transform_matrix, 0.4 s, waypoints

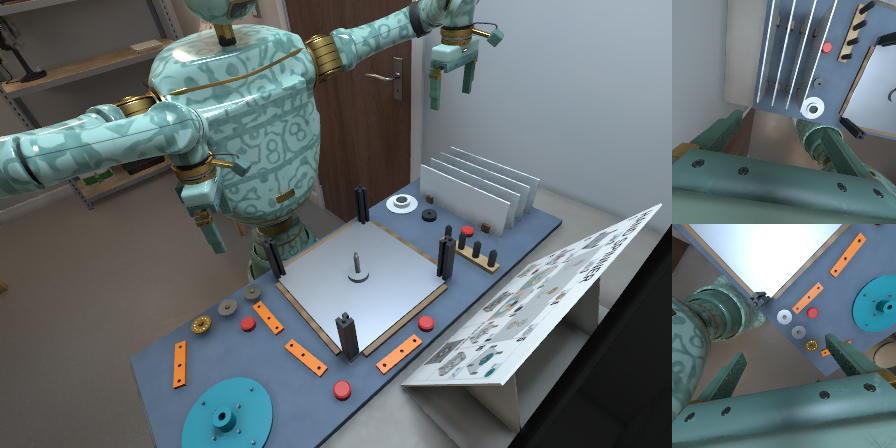R 317 -217 1039, 0 0 -100, 86 -51 0, 110. L 384 394 1108, 0 0 -100, 0 -100 0, 110. Base. Camera 893 -313 1452, -65 40 -65, 62 78 -13
right matrix: 0.507 0.862 -0.004 0.317 0.862 -0.507 -0.003 -0.217 -0.004 -0.002 -1.000 1.039; gripper: 0.110
left matrix: 1.000 0.001 -0.002 0.384 0.001 -1.000 0.000 0.394 -0.002 0.000 -1.000 1.108; gripper: 0.110
base: 0.000 0.000 0.000

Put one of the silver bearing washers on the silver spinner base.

right matrix: 0.507 0.862 -0.005 0.317 0.862 -0.507 -0.002 -0.217 -0.005 -0.003 -1.000 1.016; gripper: 0.054
left matrix: 1.000 0.001 -0.001 0.385 0.001 -1.000 0.000 0.394 -0.001 0.000 -1.000 1.109
